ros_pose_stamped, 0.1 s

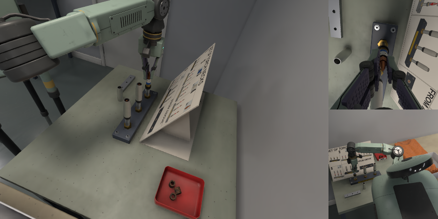R 613 290 150, 0 0 -100, 95 32 0, 10. Base. Camera 899 -192 526, -26 65 -71, 86 49 14
pose: {position: {x: 0.6125, y: 0.2905, z: 0.1503}, orientation: {x: 0.582, y: 0.813, z: 0.001, w: 0.001}}
gripper: {position: 0.0104}
base: {forward: 0.0000, left: 0.0000, turn_left: 0.000}

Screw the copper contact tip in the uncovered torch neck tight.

pose: {position: {x: 0.6125, y: 0.2905, z: 0.1503}, orientation: {x: 0.582, y: 0.813, z: 0.002, w: -0.004}}
gripper: {position: 0.0206}
base: {forward: -0.0001, left: -0.0001, turn_left: 0.000}
